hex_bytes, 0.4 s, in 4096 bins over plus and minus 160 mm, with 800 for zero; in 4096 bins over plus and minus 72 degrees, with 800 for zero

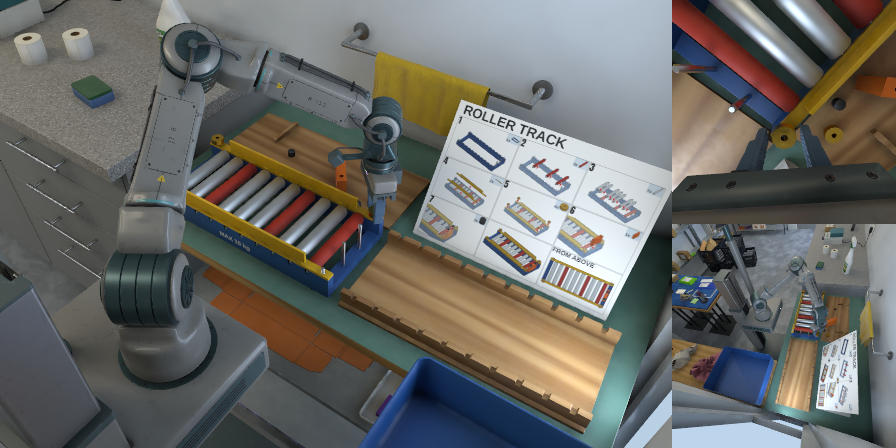R 93 832 886, 0 100 0, -19 0 98, 40. Base. Camera 912, 1 70 71, 100 -1 0

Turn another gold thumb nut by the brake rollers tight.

8018068068067FF2ADA29800800800
